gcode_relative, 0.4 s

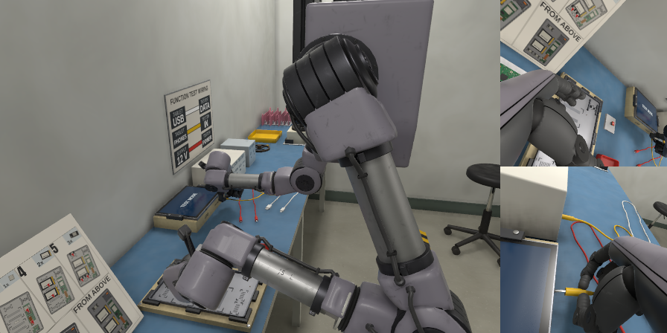R 459 -449 836, 26 -5 -96, -39 -92 -6, 0, tips 15 36 108, 21 54 110, 5 45 64, -12 42 57, -28 40 52. L 311 121 985, 4 -97 -23, -81 -17 57, 96, tips 15 12 123, 26 -105 124, 5 -106 125, -16 -106 122, -40 -102 103. Base. Camera 2 715 1440, 27 -89 -35, -96 -28 -3

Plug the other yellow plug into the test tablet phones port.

T1 G91 G1 X3.0 Y-0.5 Z1.6
